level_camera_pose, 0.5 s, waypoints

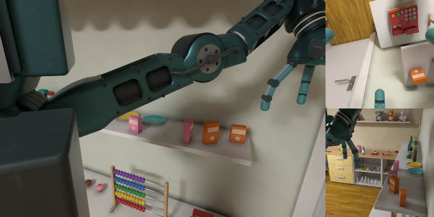R 319 114 389, 2 100 -2, -41 3 91, 139, tips 0 -78 153, 67 39 153, -67 39 153. Camera 353, 1 31 95, 100 -2 0
R580528347502600498459503591139t500500500i500500500m500500500

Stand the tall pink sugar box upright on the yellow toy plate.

R577533369518597483442524578105t500514500i483490500m517490500
